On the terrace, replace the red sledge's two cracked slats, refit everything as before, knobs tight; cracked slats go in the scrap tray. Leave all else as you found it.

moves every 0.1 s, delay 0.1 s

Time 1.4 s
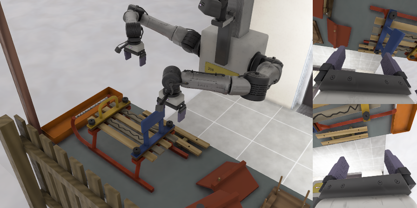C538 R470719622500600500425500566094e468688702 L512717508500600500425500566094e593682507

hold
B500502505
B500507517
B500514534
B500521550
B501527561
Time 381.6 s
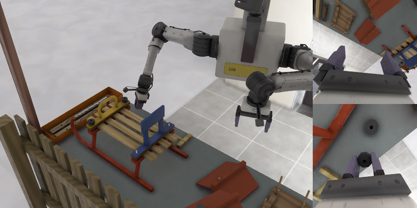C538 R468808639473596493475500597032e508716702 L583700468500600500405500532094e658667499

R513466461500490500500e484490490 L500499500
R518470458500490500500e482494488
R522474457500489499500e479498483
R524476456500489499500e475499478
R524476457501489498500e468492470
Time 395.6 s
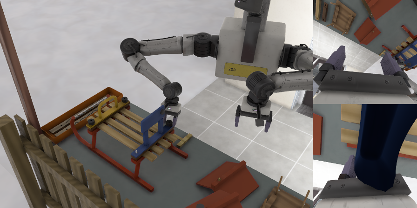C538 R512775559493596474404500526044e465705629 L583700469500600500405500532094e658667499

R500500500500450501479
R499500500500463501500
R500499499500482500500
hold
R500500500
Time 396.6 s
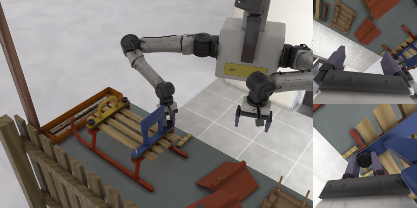C538 R512775559508596474405500469032e465703635 L583700468500600500405500532094e658667499

R500500500500550500500
R501500500500551500500
R501500500500553500500
R501500500500554500500e501506470
R501500499500555500500
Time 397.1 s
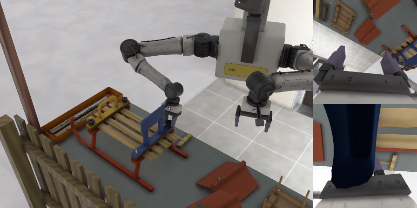C538 R512775559484596477418500557032e465706626 L583700468500600500405500532094e658667499

R501500499500554500500
R501500499500554500500
R501500498500554500500e505506474
R501500498500554500500
R501500498500545500500
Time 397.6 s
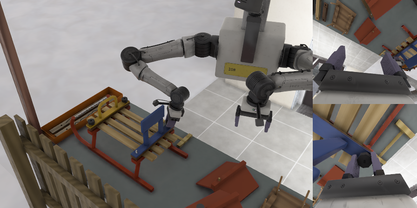C538 R512775559472596501502500600032e466709611 L583700469500600500405500532094e658667499

R501500498500526501500
hold
hold
R501500499500500500512
hold
hold
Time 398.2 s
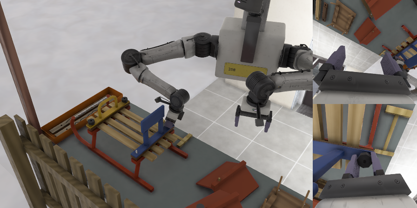C538 R512775559474596510535500594032e467711608 L583700469500600500405500532094e658667499

hold
R501500499500499500500
hold
R500500500500498500500
R500500500500482500500
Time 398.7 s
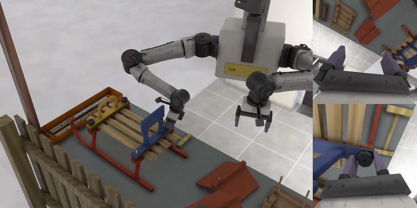C538 R513775558474596509534500594044e467711608 L583700468500600500405500532094e658667499

R500500501500462500500e497494510
R500500502500450500500
R499500501500446500500
R499500500500446500500
R499500500500446500500
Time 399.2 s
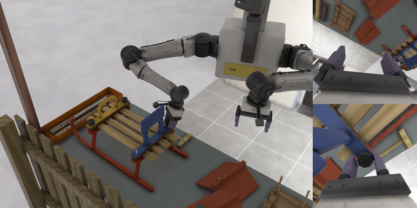C538 R513775558475596489460500592044e465708614 L583700468500600500405500532094e658667499

R500500501500446500500e497490529
R499500501500446500500
R499500500500446500500
R499500500501448501500
R500500500500449501500
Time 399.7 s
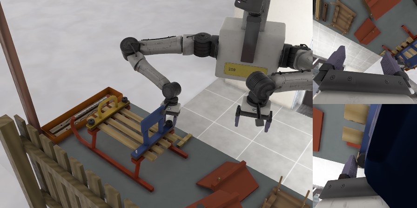C538 R512775559495596473402500519044e465704629 L583700469500600500405500532094e658667499

R500500500500450500500
R499500500500462500479
R499499500500480500500
R500500500
hold
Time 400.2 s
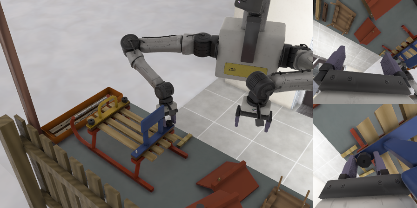C538 R512775559512596475410500457040e465703635 L583700468500600500405500532094e658667499

hold
hold
R500500500500511500500
R500500500500530500500
R500500500500544500500e499500489
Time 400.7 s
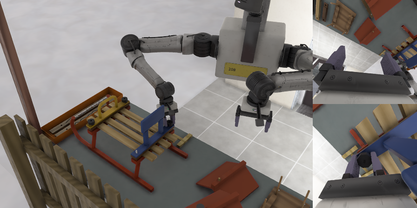C538 R512775559509596474405500468032e465703635 L583700469500600500405500532094e658667499

R501500500500549500500
R501500500500551500500
R501500499500553500500
R501500499500553500500
R501500499500554500500
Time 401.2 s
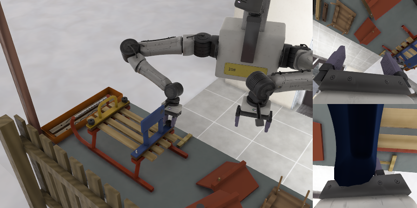C538 R512775559485596477417500555032e465705626 L583700469500600500405500532094e658667499

R501500499500554500500e503506469
R501500498500554500500
R501500498500554500500
R501500498499554500500
R501500498500548500512
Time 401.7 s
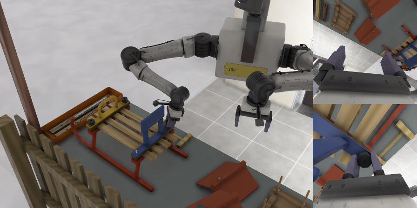C538 R512775559472596500500500600032e466709612 L583700469500600500405500532094e658667499

R501500498500528500500
Re501498495
hold
hold
hold
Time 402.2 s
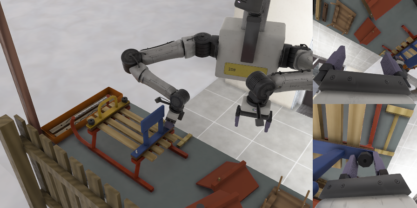C538 R513775558474596509534500594044e467710608 L583700468500600500405500532094e658667499

R500500501500494500500
R500500501500474500500
R500500501500455500500
R500500501500447500500
R499500501500447500500
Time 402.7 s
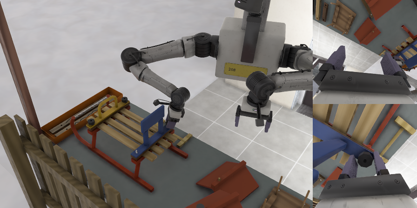C538 R513775558472596497490500600044e466709610 L584700468500600500405500532094e658667499

R499500500500446500500e496490525
R500500501500446500500
R500500500500446500500
R499500501500446500500
R499500500500447500500
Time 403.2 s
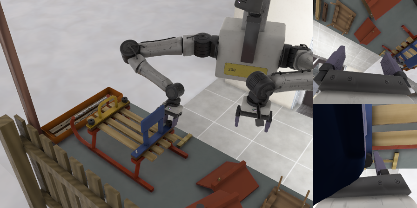C538 R513775559487596476412500548044e465706624 L583700469500600500405500532094e658667499

R499500500500448501500
R499500500500449501500
R500500500500453500500
R499500500500469500500
R500500499500487500500
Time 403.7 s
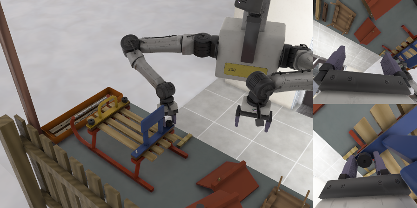C538 R512775559510596474407500462044e465703635 L583700469500600500405500532094e658667499

R500500500
hold
R500500500500500500479
R500500500
hold
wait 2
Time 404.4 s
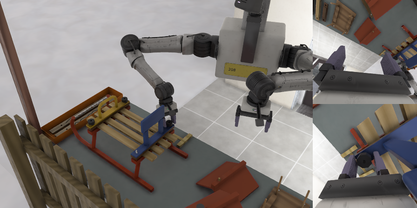C538 R512775559512596475410500457044e465703635 L583700469500600500405500532094e658667499

hold
hold
hold
hold
hold
R500500500500502500500
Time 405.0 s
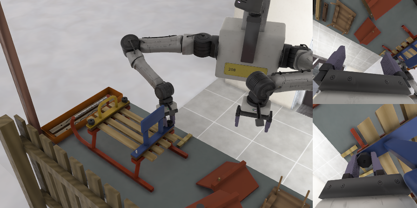C538 R512775559512596475410500457032e465703635 L583700469500600500405500532094e658667499

R500500500500518500500e500499496
R500500500500537500500
R500500500500547500500
R501500500500550500500
R501500500500552500500e500505475
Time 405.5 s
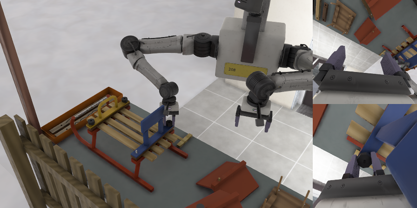C538 R512775559497596472400500509032e465704632 L584700468500600500405500532094e658667499

R501500499500553500500
R501500499500554500500
R501500499500554500500
R501500498500554500500e503505469
R501500498500554500500
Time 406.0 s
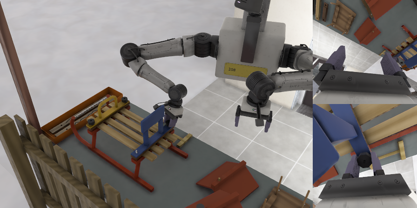C538 R512775559476596487451500587032e465707619 L583700469500600500405500532094e658667499

R501500498500554500500
R501500498499554500512
R501500498499541500500
R501500498500519500500
R501500499500505500500
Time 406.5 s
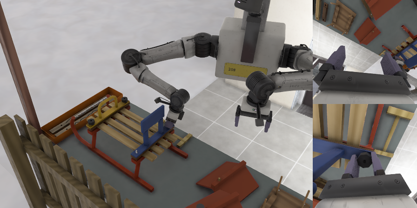C538 R513775558474596509533500594038e467711608 L583700469500600500405500532094e658667499

R500500500500500500500
R500500501500486500500
R500500501500465500500e497494509
R500500501500451500500
R499500500500447500500
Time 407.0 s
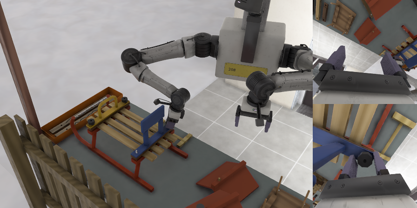C538 R513775558472596501502500600044e466710609 L584700468500600500405500532094e658667499

R499500500500446500500
R500500501500446500500
R500499501500446500500e497491529
R499500501500446500500
R499500500500446500500
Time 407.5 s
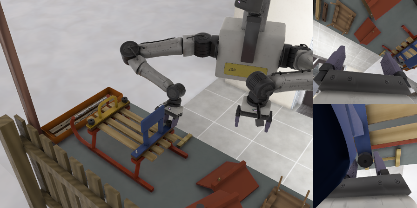C538 R513775559484596477418500558044e465706622 L583700469500600500405500532094e658667499

R499500500500448501500
R499500500500449501500
R499500500500450500500
R499500500500458500479
R500500500500476500500
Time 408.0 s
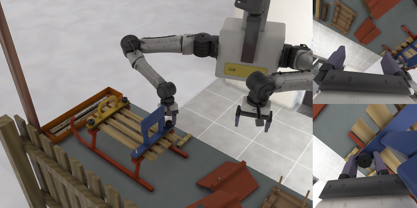C538 R512775559508596473405500470044e465704634 L583700469500600500405500532094e658667499

hold
hold
R500500500
hold
hold
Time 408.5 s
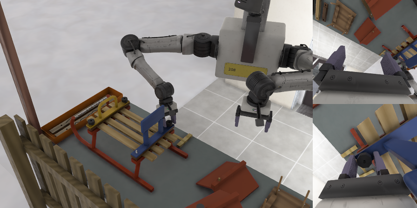C538 R512775559512596475409500458041e465703635 L583700469500600500405500532094e658667499

hold
hold
hold
R500500500500507500500
R500500500500525500500e500499494
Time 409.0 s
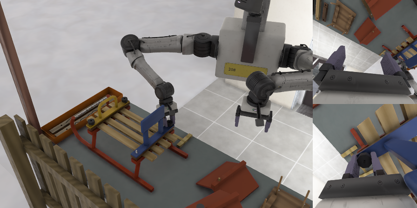C538 R512775559511596475409500458032e465703635 L583700469500600500405500532094e658667499

R500500500500542500500
R500500500500549500500
R501500500500551500500
R501500500500552500500
R501500499500553500500e501505469
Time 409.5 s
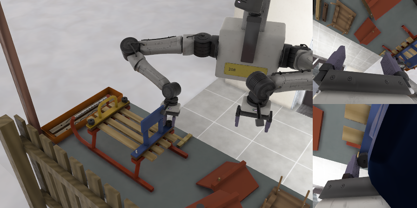C538 R512775559490596474406500535032e465705629 L583700468500600500405500532094e658667499

R501500499500554500500
R501500499500554500500
R501500498500555500500
R501500498500554500500e505507473
R501500498499554500500
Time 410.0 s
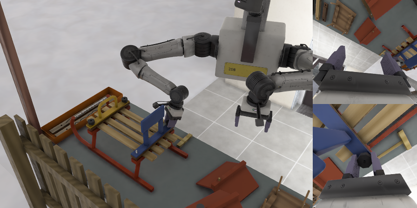C538 R512775559473596494477500597032e465708615 L583700469500600500405500532094e658667499

R501500498499550500500
R501500498499532500500
R501500498499513500500
hold
hold
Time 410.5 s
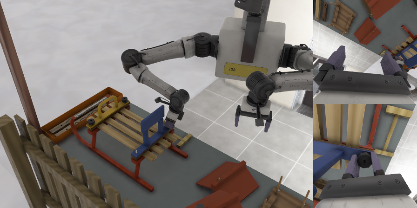C538 R512775559474596510534500594032e467711608 L583700469500600500405500532094e658667499

R501500498499500500512
hold
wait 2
R501500499
hold
R500500500500496500500
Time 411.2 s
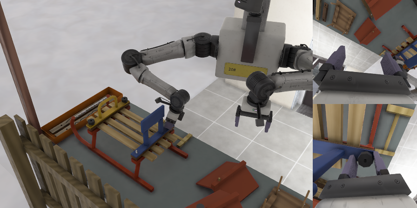C538 R513775558474596509534500594044e467711608 L584700468500600500405500532094e658667499

R500500500500478500500e499495503
R500500501500458500500
R500500502501448500500
R500500502501446500500
R500500501500446500500
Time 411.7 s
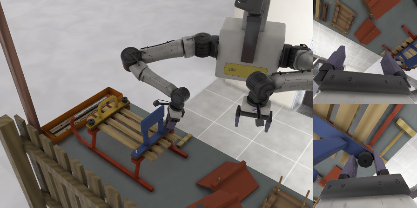C538 R513775558473596496485500599044e466709612 L583700469500600500405500532094e658667499

R499499501500446500500e496490529
R499500501500446500500
R499500500500447500500
R500500500500447500500
R499500500500448500500
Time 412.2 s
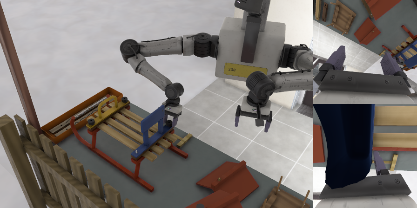C538 R512775559488596475409500542044e465705626 L583700469500600500405500532094e658667499

R499500500500449500500
R499500500500451500479
R499500500500465500500
R500499500500484500500
R501499500500496501500
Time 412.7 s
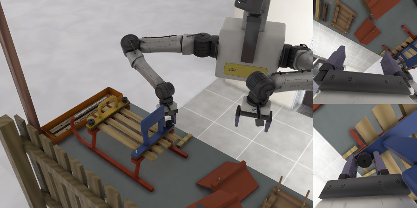C538 R512775559511596475408500461044e465703635 L583700469500600500405500532094e658667499

R501500500
hold
R500500500500501500500
R500500500500514500500
R501500500500533500500
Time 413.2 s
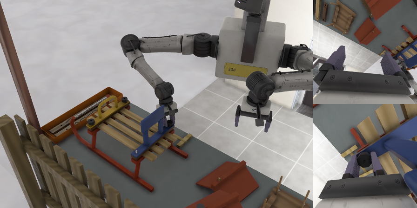C538 R512775559511596475409500459032e465703635 L583700469500600500405500532094e658667499

R501500500500546500500
R501500500500551500500
R501500499500552500500
R501501499500553500500
R501501499500553500500e501507470
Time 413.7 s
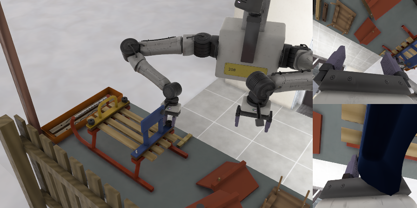C538 R512775559488596475409500542032e465706629 L583700469500600500405500532094e658667499

R501500499500554500500
R501500499500554500500
R501500499500554500500
R501500498500555501500e504507474
R500501498500555501500e504503477
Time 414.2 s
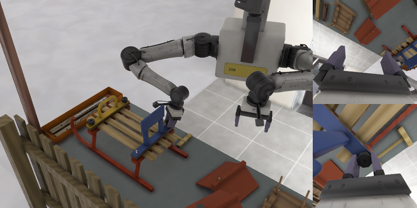C538 R513775559473596496484500599032e466710615 L583700469500600500405500532094e658667499

R500500498500544501512
R500500499500524501500
hold
hold
hold
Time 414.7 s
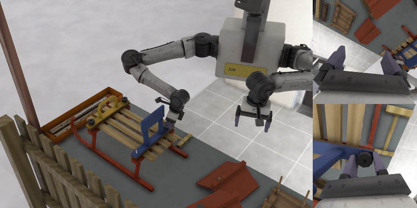C538 R513775558474596510534500594044e467711608 L583700468500600500405500532094e658667499

R500500500
R500500500500490500500
R500500500500469500500e498494506
R500500501500453500500
R500500501500447500500
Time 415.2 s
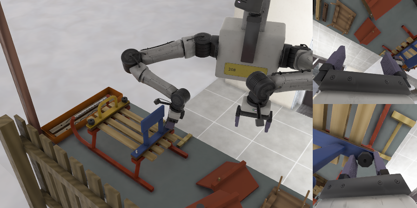C538 R513775558472596502506500600044e466711609 L584700468500600500405500532094e658667499

R500500501500447500500
R500500501500446500500
R499500501501446500500
R499500501501446500500
R499500500500456500500e499490522
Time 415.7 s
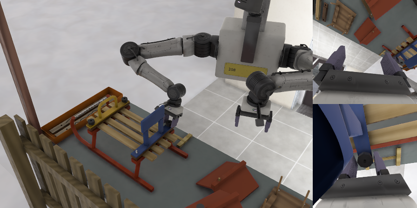C538 R513775559483596478421499561044e465707622 L583700469500600500405500532094e658667499

R500500500500476500500
hold
hold
hold
R499500500500500500479
hold
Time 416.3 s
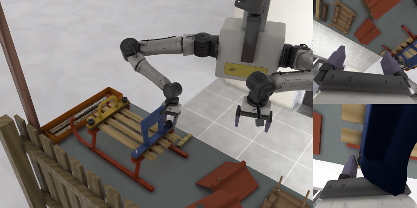C538 R513775559490596474406500534044e465705628 L584700469500600500405500532094e658667499

R500500500
hold
hold
hold
R501500500500509500500
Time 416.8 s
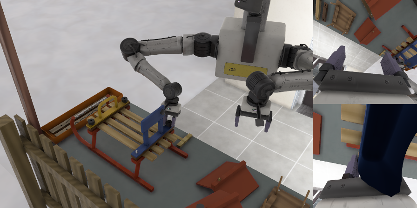C538 R512775559490596474406499534032e465705628 L583700469500600500405500532094e658667499

R501500500500529500500
R501500499500545500500
R501500499500551500500
R501500499499553500500
R501500498499553500500e503506473
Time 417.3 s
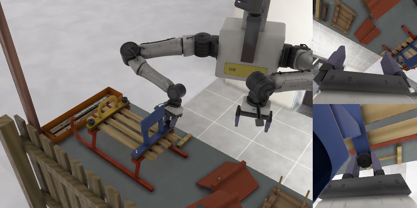C538 R512775559478596483437499578032e465707620 L583700469500600500405500532094e658667499

R501500498499542500500
R501500498499523500500
hold
R501500499
hold
